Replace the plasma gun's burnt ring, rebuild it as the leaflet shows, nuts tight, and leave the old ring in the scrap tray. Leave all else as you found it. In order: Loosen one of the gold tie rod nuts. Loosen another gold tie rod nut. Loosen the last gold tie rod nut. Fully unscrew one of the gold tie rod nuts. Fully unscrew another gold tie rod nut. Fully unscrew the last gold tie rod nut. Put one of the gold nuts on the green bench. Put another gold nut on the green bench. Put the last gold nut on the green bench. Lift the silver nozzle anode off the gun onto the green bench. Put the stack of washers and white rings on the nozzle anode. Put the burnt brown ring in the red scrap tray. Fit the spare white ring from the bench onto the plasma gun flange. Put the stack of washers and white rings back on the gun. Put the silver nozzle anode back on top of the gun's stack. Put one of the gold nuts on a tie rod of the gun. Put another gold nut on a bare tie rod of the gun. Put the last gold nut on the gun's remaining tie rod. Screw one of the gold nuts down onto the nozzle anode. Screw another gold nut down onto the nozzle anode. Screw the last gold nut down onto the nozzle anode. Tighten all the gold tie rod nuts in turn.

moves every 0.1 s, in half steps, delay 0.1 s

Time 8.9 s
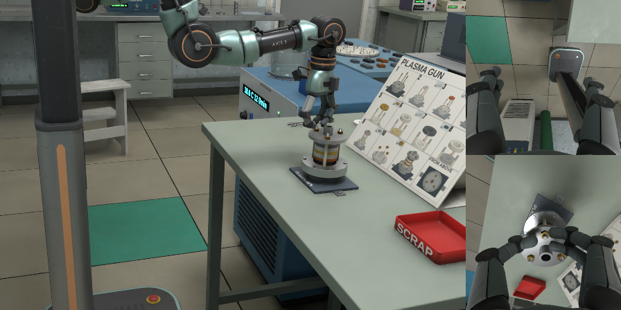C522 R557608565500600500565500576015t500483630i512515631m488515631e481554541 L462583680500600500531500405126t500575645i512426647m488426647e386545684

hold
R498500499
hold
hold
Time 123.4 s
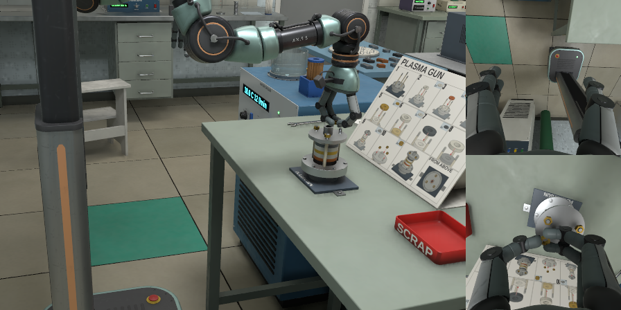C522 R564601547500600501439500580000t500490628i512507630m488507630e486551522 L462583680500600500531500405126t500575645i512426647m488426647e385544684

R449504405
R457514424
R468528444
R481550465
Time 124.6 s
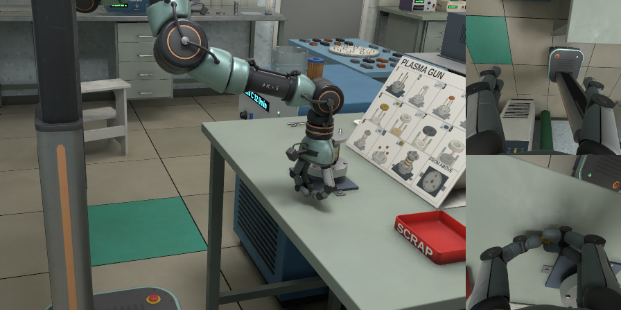C522 R552637524499600500440499580000t500490628i512507630m488507630e478551515 L462583680500600500531500405126t500575645i512426647m488426647e386545684

R496514498
R497506501
hold
hold
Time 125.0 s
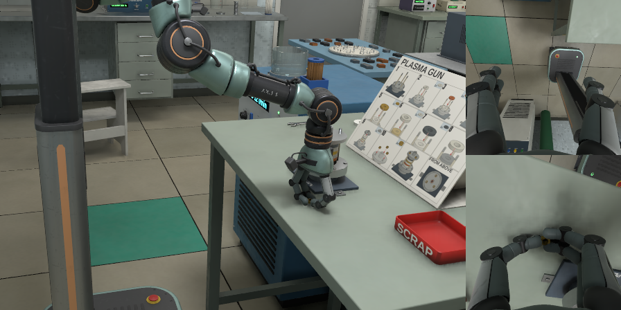C522 R552640524500600500440499580000t500490628i512507630m488507630e479552515 L462583680500600500531500405126t500575645i512426647m488426647e386545684

hold
Rt500505497i500496497m500496497
R498498499t500500499i500501499m500501499
Rt500495501i500507500m500508500
Rt500493502i500509501m500509501
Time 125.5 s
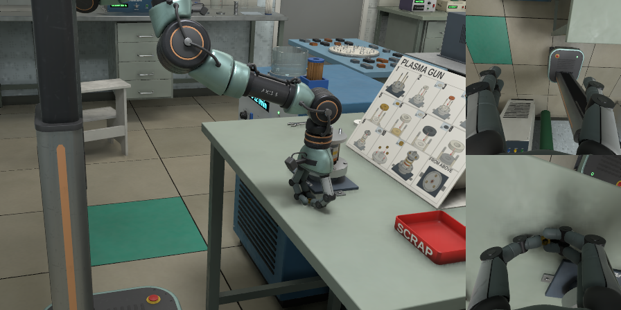C522 R552640525500600500440500580002t500489628i512509630m488508630e479552516 L462583680500600500531500405126t500575645i512426647m488426647e386545684

Rt500493502i500508501m500509501
Rt500495501
Ri500502500m500502500
Rt500498500
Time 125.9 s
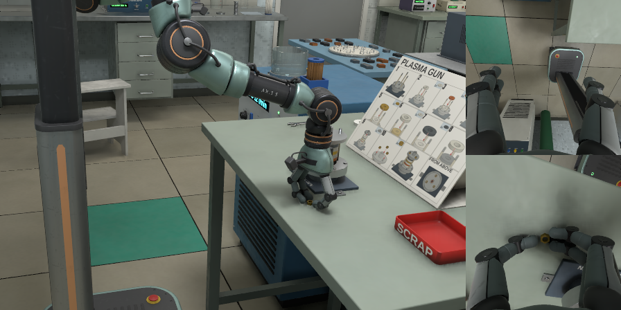C522 R552640525500600500440500580018t500482630i512517631m488517631e479552515 L462583680500600500531500405126t500575645i512426647m488426647e386545684

R498488499
R498468499
R499438497t500501500
R499402497
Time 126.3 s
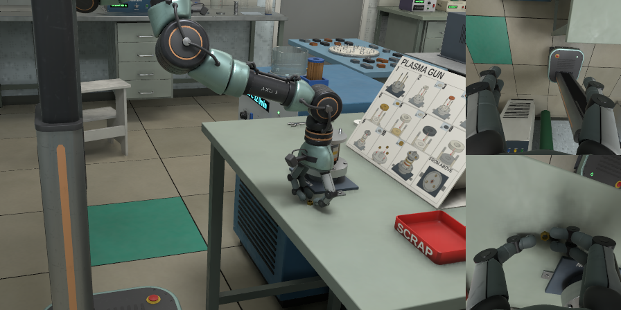C522 R552635524500600500440500580019t500481630i512517631m488517631e477551512 L462583680500600500531500405126t500575645i512426647m488426647e386545684

R500386500
R499384502
R499400508502510501500
R502422521502522501500
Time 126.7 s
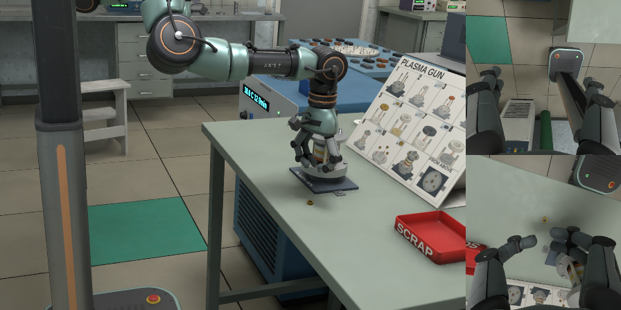C522 R552612525500600500440500580018t500482630i512517631m488517631e476547502 L462583680500600500531500405126t500575645i512426647m488426647e386545684

R503446537500538500500
R507468553499556502500
R507484573501576503500
R510492590500594500500
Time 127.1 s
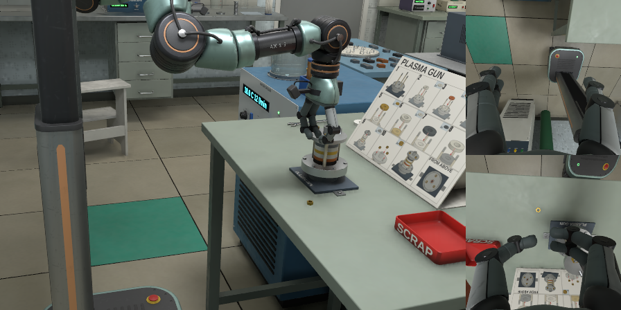C522 R553602534500600500471500596018t500482630i512517631m488517631e479550511 L462583680500600500531500405126t500575645i512426647m488426647e386545684

R510496599500604500500
R510498599500606500500
R509498592500600500500
R507498578500586500500
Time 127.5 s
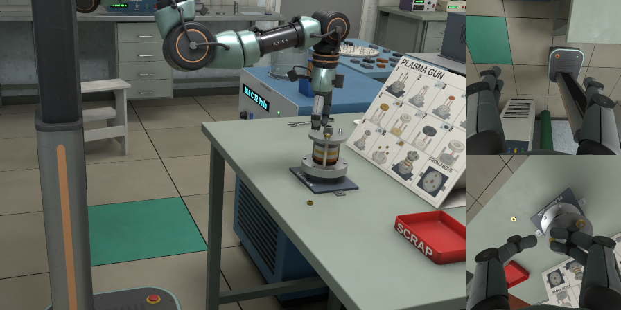C522 R556601555500600501545500589018t500482630i512517631m488517631e481554533 L462583680500600500531500405126t500575645i512426647m488426647e386545684

R505510557500564500500
R501528527500534500500
R499536508
R497530501501502498500
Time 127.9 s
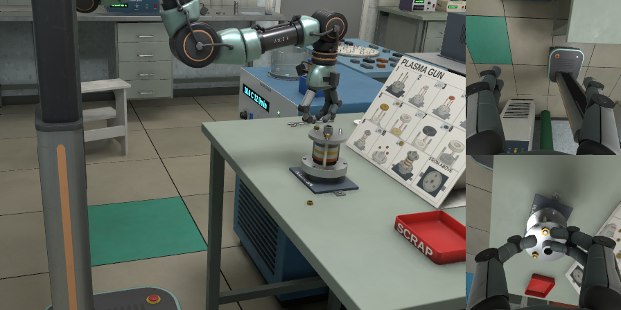C522 R557605565499600500576500565018t500482630i512517631m488517631e482554541 L462583681500600500531500405126t500575645i512426647m488426647e385545684

R499520497
hold
R498500499500500500500
R498498499
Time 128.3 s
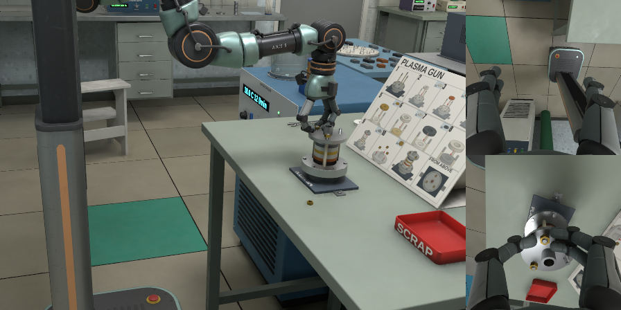C522 R557609565500600500576500565018t500482629i512517631m488517631e481554541 L462583680500600500531500405126t500575645i512426647m488426647e385545684

hold
Rt500505500i500495500m500495500
hold
Ri500495500m500495500
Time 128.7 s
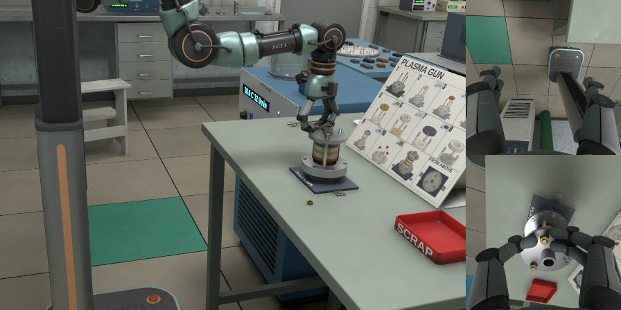C522 R557609565500600500576500565012t500486630i512514631m488514631e481554541 L462583680500600500531500405126t500575645i512426647m488426647e386545684

Rt500503500i500495500m500495500
Rt500503500i500495500m500495500
Rt500503500i500495500m500495500
Rt500498500i500500499m500495500
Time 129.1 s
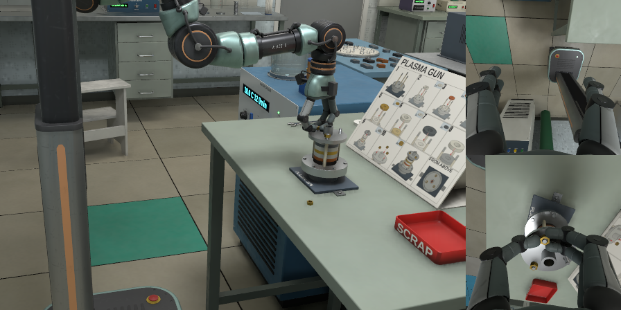C522 R557609565500600500576500565004t500488630i512510631m488509631e481554541 L462583680500600500531500405126t500575645i512426647m488426647e386545684

Rt500500499i500499499m500499499
Rt500503497i500497498m500498498
Rt500507496i500495498m500497498
R498496499t500506497m500497498
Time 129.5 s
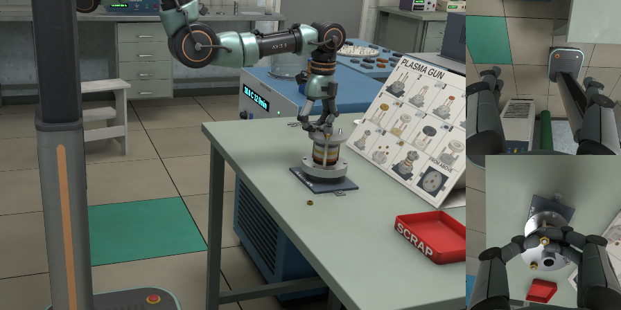C522 R557609565500600500576500565003t500488629i512509630m488508630e481554541 L462583680500600500531500405126t500575645i512426647m488426647e386545684

R498494499
R498494499500486500500
R501496498500460500500i500496498m500497498
R501498498500442500500
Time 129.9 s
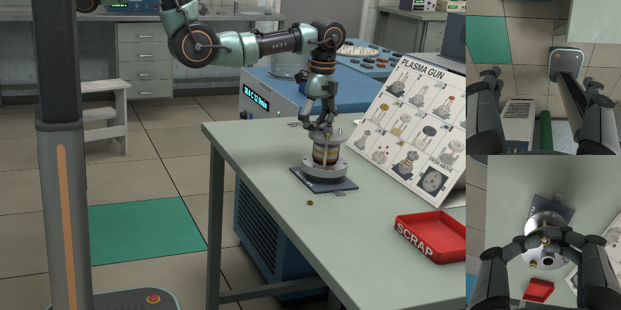C522 R557608565500600500567500574002t500489628i512508630m488507630e482554541 L462583680500600500531500405126t500575645i512426647m488426647e386545684

R499498497500436500500
R499498497500434500500t500505498i500495498
R499498497500434500500t500506497m500496498
R500498500500434500500i500494497m500495498
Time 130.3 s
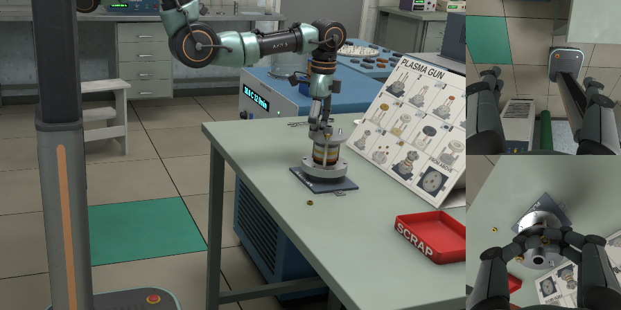C522 R557608565500600500524500597001t500490629i512508630m488507630e482554541 L462583680500600500531500405126t500575645i512426647m488426647e386545684

R500498500500434500500t500506497
R498498499501450498500
R498496499501478498500i500493497
R499494497500494500500
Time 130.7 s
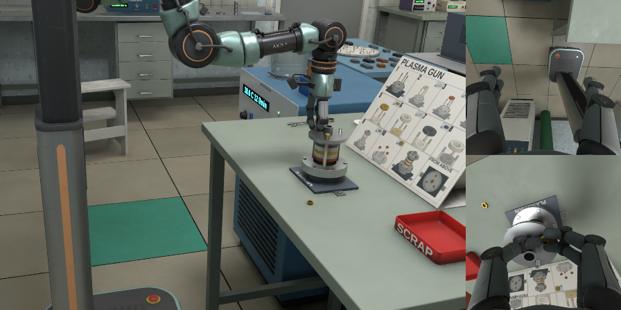C522 R558608565500600500489500599000t500490629i512508630m488507630e482554541 L462583680500600500531500405126t500575645i512426647m488426647e386545684

R499492497
R498494499
hold
hold
hold
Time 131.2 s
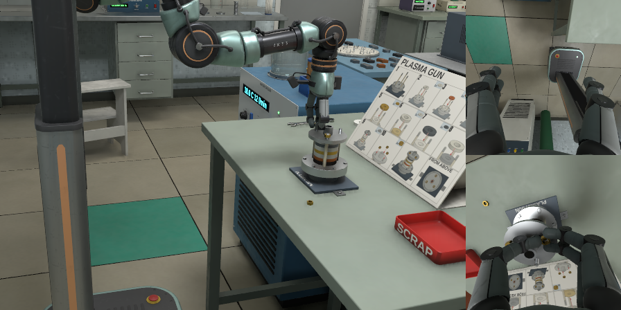C522 R558607565500600500489500599000t500490629i512507631m488507630e482554541 L462583680500600500531500405126t500575645i512426647m488426647e386545684

R498490499
R498482499
R496472498
R487468501
R459478508
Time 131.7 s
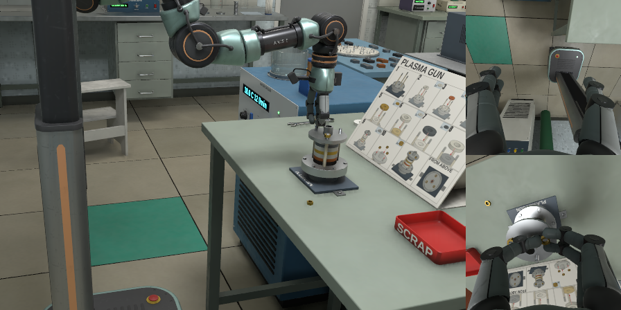C522 R557604565500600500489500599000t500490629i512507631m488507630e482554541 L462583680500600500531500405126t500575645i512426647m488426647e386545684

R430492515
R408498520
R398502522
R415514519
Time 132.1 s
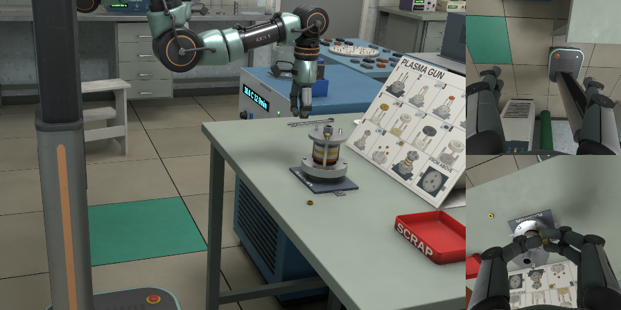C522 R544601568500600500489500599000t500490629i512507631m488507630e470557543 L462583680499600500531500405126t500575645i512426647m488426647e385545684

R434530514
R457552509
R477570503
R489584500
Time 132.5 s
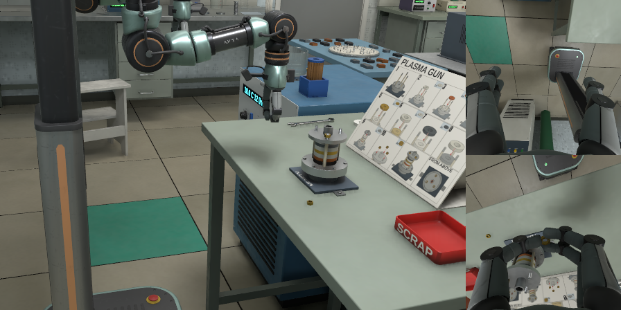C522 R529610572500600500489500599000t500490629i512507631m488507630e453558548 L462583681500600500531500405126t500575645i512426647m488426647e386545684

R496590498
R499590497
R499588497
R498568499
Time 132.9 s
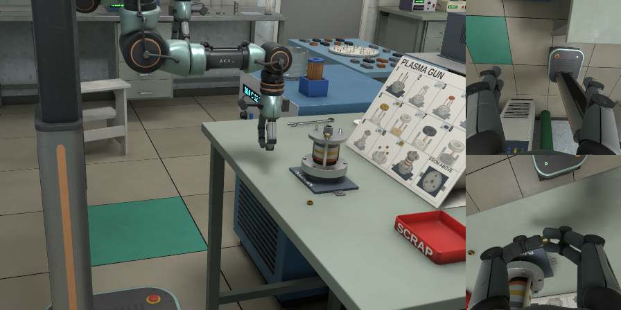C522 R529630572499600500489500599000t500490629i512507631m488507630e455558546 L462583680500600500531500405126t500575645i512426647m488426647e386545684

R498544499
R498524499
R498514499
hold
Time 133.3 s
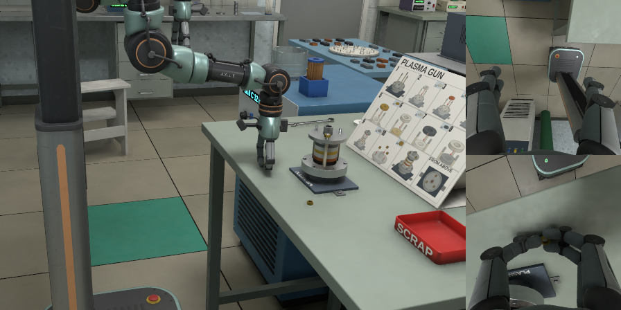C522 R528638572500600500489500599000t500490629i512507631m488507630e456558546 L462583680500600500531500405126t500575645i512426647m488426647e386545684

hold
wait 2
Rt500505497i500495497m500496498
Rt500502499i500498499m500499499
Rt500499500i500501500m500501500
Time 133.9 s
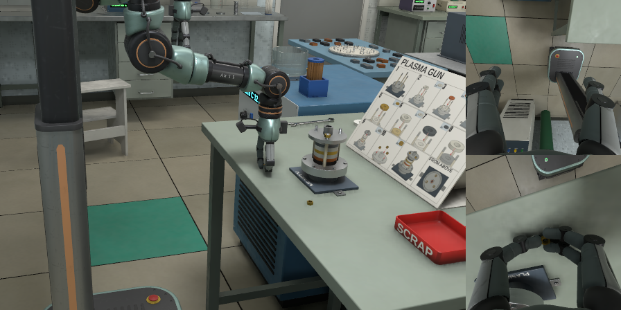C522 R528639572500600500489500599001t500490629i512508631m488507630e457558546 L462583680500600500531500405126t500575645i512426647m488426647e386545684

Rt500498500i500502500m500502500
Rt500497500i500503500m500503500
Rt500496500i500504500m500504500
Rt500493501i500508499m500509500
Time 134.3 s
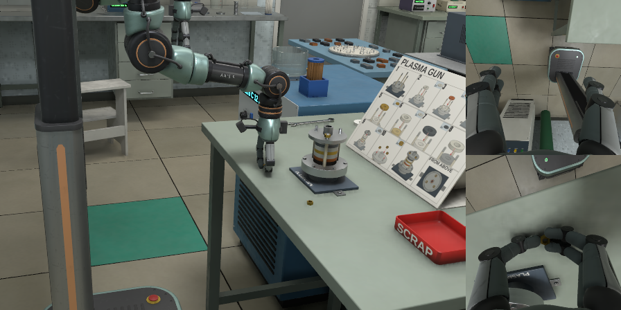C522 R528639572500600500489500599006t500487629i512510631m488509630e457558546 L462583680500600500531500405126t500575645i512426647m488426647e386545684

Rt500495500
Rt500498500i500504499m500505500
Ri500501500
R499496497
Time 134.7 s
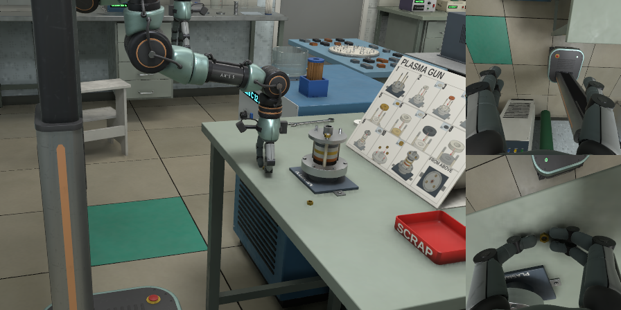C522 R528639572500600500489500599018t500482629i512517630m488517630e457558546 L462583680500600500531500405126t500575645i512426647m488426647e386545684

R499480497
R498458499
R498424499
R496396498
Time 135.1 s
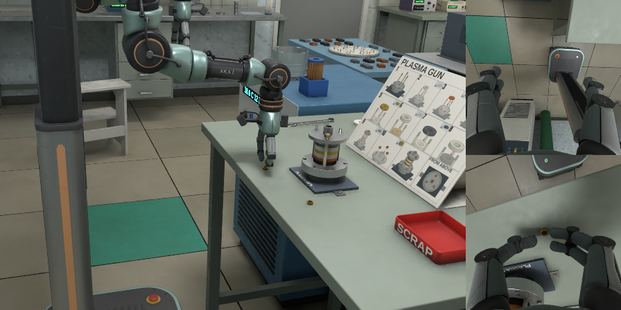C522 R529630572500600500489500599017t500482629i512516630m488517630e454558546 L462583680500600500531500405126t500575645i512426647m488426647e386545684

R498386499
R501394498499504502500
R508410493499516502500
R514432489500530500500
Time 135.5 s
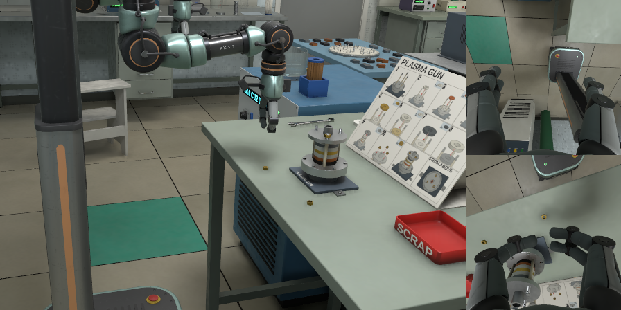C522 R529608572500600500494500600017t500482629i512516630m488517630e454558548 L462583681500600500531500405126t500575645i512426647m488426647e386545684

R525456483500552500500
R535474476501572503500
R544488471501588503500
R549496469500598500500
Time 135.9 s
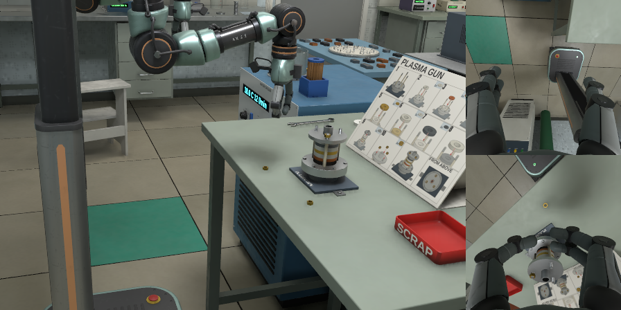C522 R535601568500600500535500594017t500482629i512516630m488517630e460558545 L462583681500600500531500405126t500575645i512426647m488426647e386545684

R550498467500602500500
R550498467500604500500
R550498467500606500500
R551498468501606498500
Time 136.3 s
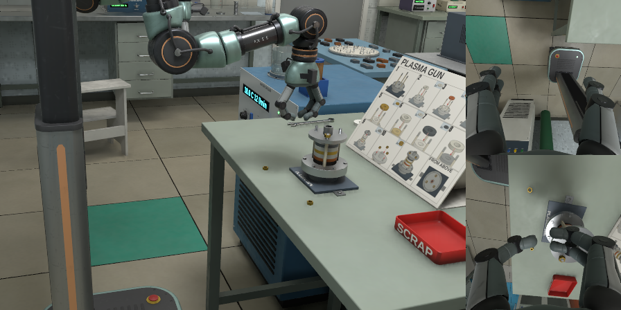C522 R546601561499600500590500544017t500482629i512516630m488517630e471557537 L462583680500600500531500405126t500575645i512426647m488426647e386545684

R550498467501606498500
R547500468500602500500
R544500471500594500500
R537502477500580500500
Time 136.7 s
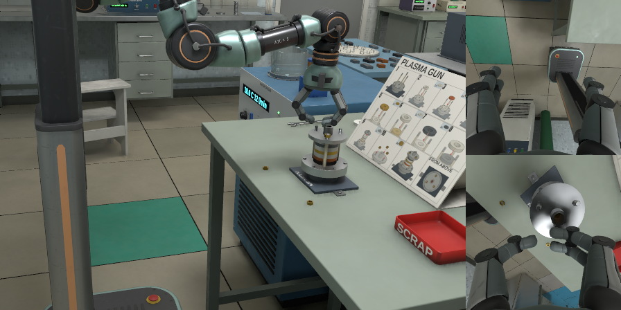C522 R558602554499600501592501461017t500482629i512516630m488517630e483553530 L462583680500600500531500405126t500575645i512426647m488426647e386545684

R524518485500552500500
R508534493498522499500
R499534497
R498524499
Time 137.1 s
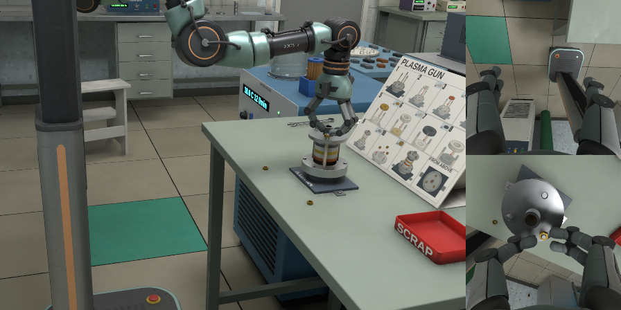C522 R562607552499600500579501439017t500482629i512516630m488517630e486552530 L462583680500600500531500405126t500575645i512426647m488426647e385545684

R497512501
R497502501501500498500
hold
hold
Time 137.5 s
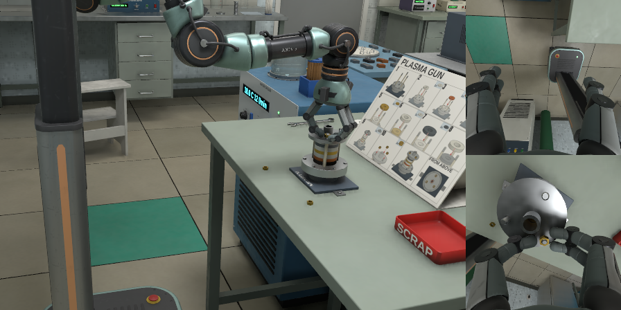C522 R562609552500600500579500439017t500482629i512516630m488517630e485552531 L462583680500600500531500405126t500575645i512426647m488426647e385545684

Rt500504500i500496500m500496500
Rt500505500i500495500m500495500
hold
Rt500504500i500495500m500495500
Ri500495500m500495500
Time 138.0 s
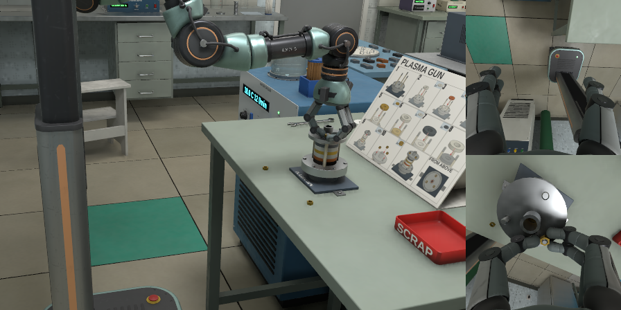C522 R562609552500600500579500439008t500487629i512512630m488512630e485552531 L462583680500600500531500405126t500575645i512426647m488426647e386545684

Rt500498500i500495500m500495500
Ri500495500m500498500
Rt500499500i500498500
Rt500504499i500499499m500498499
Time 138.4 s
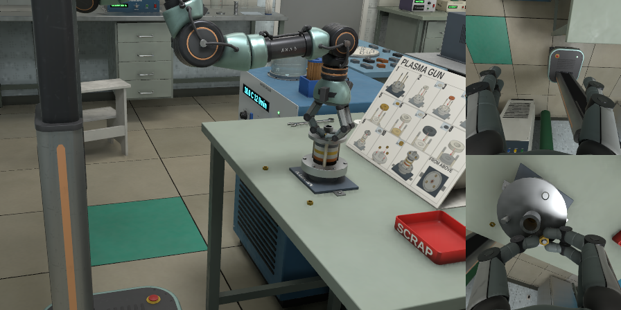C522 R562609552500600500579500439005t500486629i512507631m488509631e485552531 L462583680500600500531500405126t500575645i512426647m488426647e386545684

Rt500507497i500497498m500496498
R498498499
R498496499i500496497m500495497
R499494497500496500500t500505498
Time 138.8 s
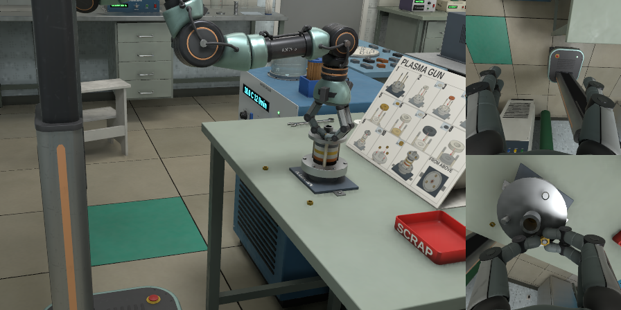C522 R562609552500600500579500439002t500489629i512507630m488508630e485552531 L462583680500600500531500405126t500575645i512426647m488426647e386545684

R499494497500472500500i500496498
R499496497500444500500
R499498497500432500500
R499498497500432500500t500506497i500495498m500495498
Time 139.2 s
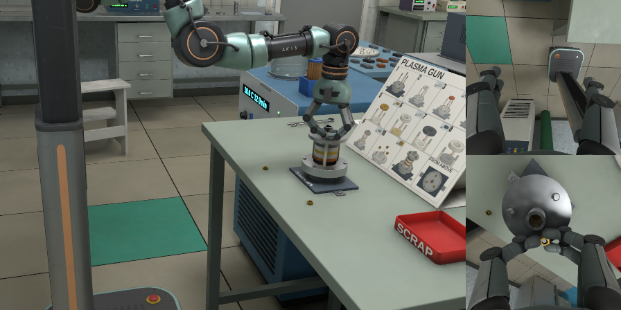C522 R562608552500600500595500469002t500489629i512507630m488508630e485552530 L462583680500600500531500405126t500575645i512426647m488426647e386545684

R499498497500430500500t500507496i500495497m500494497
R499498497500436500500
R499496497502460501500t500507496i500494497
R498494499
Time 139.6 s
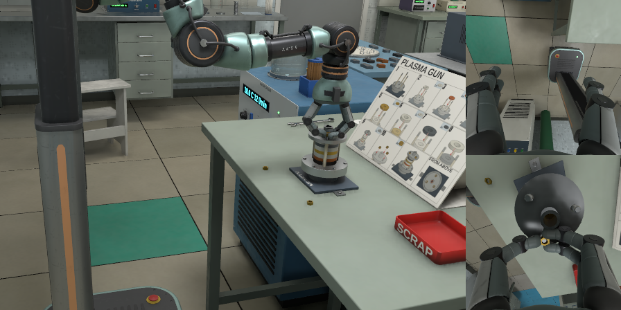C522 R562608552500600500599500511001t500489629i512506630m488507630e485552530 L462583680500600500531500405126t500575645i512426647m488426647e386545684

R498494499
R498494499
hold
hold
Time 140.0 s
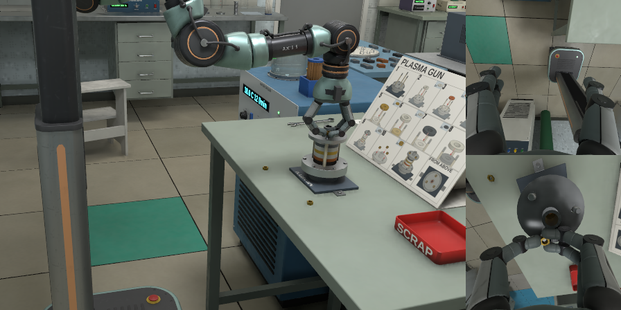C522 R562607552499600501599501513000t500489629i512506630m488507630e486552530 L462583680500600500531500405126t500575645i512426647m488426647e386545684

hold
R498490499
R499480497
R495472496
R489468491
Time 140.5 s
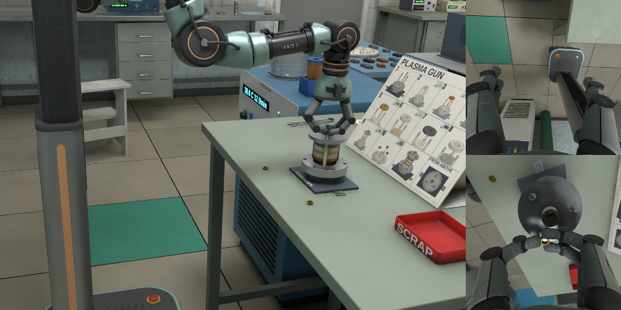C522 R562605552499600501599501513000t500489629i512506630m488507630e486552529 L462583680500600500531500405126t500575645i512426647m488426647e386545684

R466478474
R443492457
R425500442
R417502436
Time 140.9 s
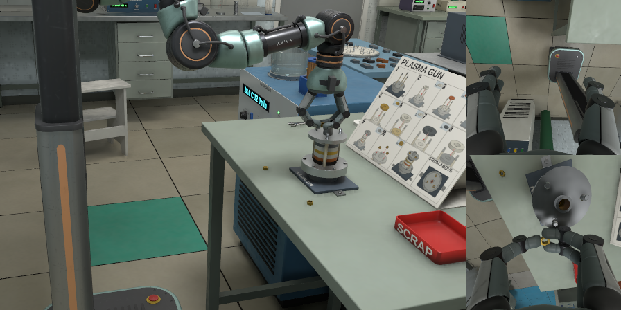C522 R553601545500600500599500512000t500489629i512506630m488507630e476553517 L462583680499600500531500405126t500575645i512426647m488426647e385545684

R430514447500500500500
R446530458
R468550474
R480568487
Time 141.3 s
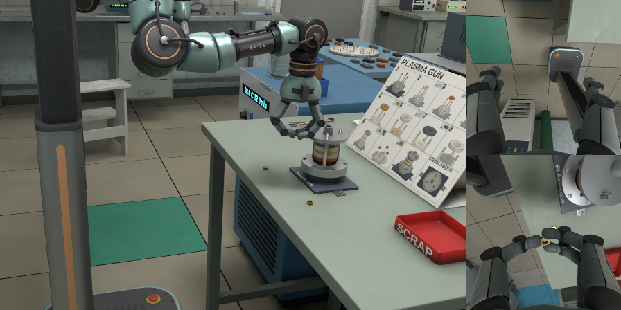C522 R541605535500600500599500513000t500489629i512506630m488507630e467550505 L462583680500600500531500405126t500575645i512426647m488426647e386545684

R491582496
R496590498
R497592501
R497586501
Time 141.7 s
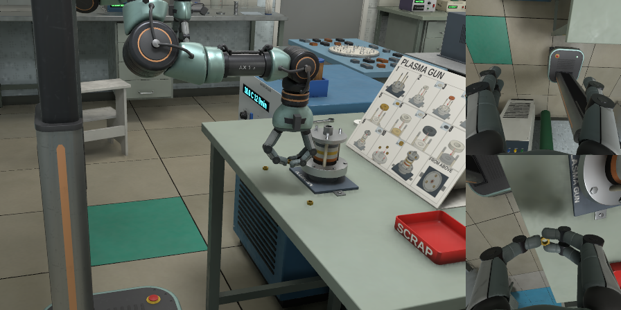C522 R538625533499600500599501512000t500489629i512506630m488507630e464553511 L462583680500600500531500405126t500575645i512426647m488426647e386545684

R498568499
R498542499
R498526499
R498514499
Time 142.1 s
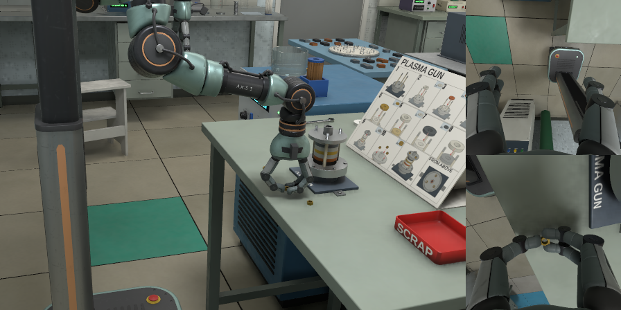C522 R538638534499600500599501512000t500489629i512506630m488507630e465555516 L462583680500600500531500405126t500575645i512426647m488426647e386545684

hold
R498500499
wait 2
Rt500505497i500496498m500496498
Rt500502499i500499499m500498499
